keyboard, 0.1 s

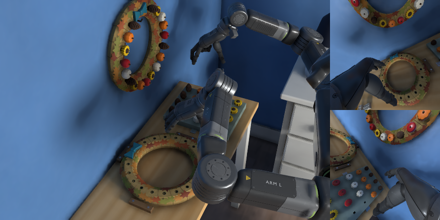R 130 906 1315, 0 100 -2, -100 0 7, 96, tips 15 -12 123, 24 105 124, 6 106 125, -10 40 66, -21 39 59. L 30 897 927, 0 100 0, 97 0 -23, 96, tips 15 12 123, 21 -106 124, 4 -106 125, -13 -107 122, -28 -104 102. Base. Camera 1139, -3 66 75, 100 5 0

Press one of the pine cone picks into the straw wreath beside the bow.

R> a2 f2 w3
